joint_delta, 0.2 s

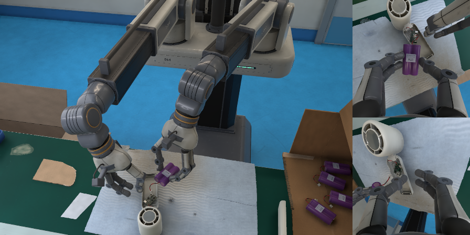R joints 5 92 236 22 -92 87, 708 -141 808, 2 37 -93, -3 -93 -38, 15, tips 0 -16 146, 12 15 147, -12 16 147. L joints -18 95 139 7 -73 84, 661 -57 840, 33 -22 -92, -40 -91 8, 30, tips 0 23 145, 12 -22 145, -12 -25 146. Torso joints 508. Camera 1151 61 1503, -72 -14 -68, -18 98 -1

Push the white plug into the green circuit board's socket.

R501500494500499499501t500500500i500500500m500500500 L541488500602502413485t500489497i500507498m500509498
